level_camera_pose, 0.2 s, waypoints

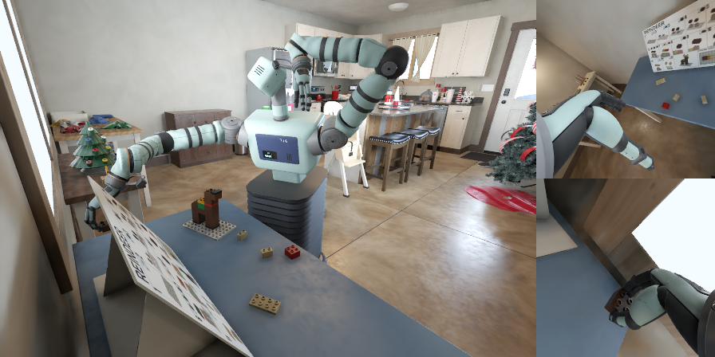R -478 388 655, -1 100 -1, -70 -1 -71, 26, tips 13 20 104, 20 58 105, 7 58 105. L 102 58 821, 0 100 0, -16 0 99, 81, tips 13 10 103, 18 -89 104, 3 -90 105. Base. Camera 1194, 0 34 94, 100 0 0
R381597414499600499430499429026t500500500i500500500m500500500 L525514455500600500484500599081t500500500i500500500m500500500 B500500500

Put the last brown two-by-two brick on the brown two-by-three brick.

R392592417500600499432500426011t503527491i498488497m498486494
